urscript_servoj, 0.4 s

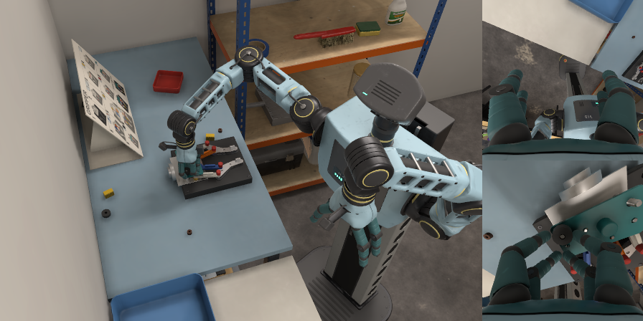R joints 59 98 -70 109 -85 81 -31, 351 -467 88, -5 6 -100, -74 -67 0, 30, tips 18 -25 131, 19 21 132, -19 7 132, -19 -9 131. L joints 162 15 -136 59 -26 115 -60, 412 167 533, 0 0 -100, 0 -100 0, 112, tips 19 66 131, 19 -66 131, -19 -66 131, -19 66 131. Torso joints 714. Base. Camera 927 424 1375, -43 -48 -76, -76 65 2
servoj([1.0311, 1.7185, -1.2181, 1.9074, -1.4877, 1.4123, -0.5473]) # right
rq_move(187) # right
set_thumb([0.018, -0.025, 0.131]) # right
set_index([0.019, 0.021, 0.132]) # right
set_middle([-0.019, 0.007, 0.132]) # right
set_ring([-0.019, -0.009, 0.131]) # right
servoj([2.8227, 0.2646, -2.3655, 1.0365, -0.4528, 2.0080, -1.0509]) # left
rq_move(0) # left
set_thumb([0.019, 0.066, 0.131]) # left
set_index([0.019, -0.066, 0.131]) # left
set_middle([-0.019, -0.066, 0.131]) # left
set_ring([-0.019, 0.066, 0.131]) # left
set_torso([0.714])
set_base([0.000, 0.000, 0.0000])

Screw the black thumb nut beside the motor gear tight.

servoj([1.0254, 1.7162, -1.2117, 1.9061, -1.4932, 1.4231, -0.6850]) # right
rq_move(234) # right
set_thumb([0.018, -0.008, 0.125]) # right
set_index([0.019, -0.006, 0.120]) # right
set_middle([-0.019, -0.018, 0.117]) # right
set_ring([-0.019, 0.015, 0.117]) # right
servoj([2.8210, 0.2642, -2.3658, 1.0346, -0.4533, 2.0082, -1.0519]) # left
set_base([0.000, 0.000, 0.0001])
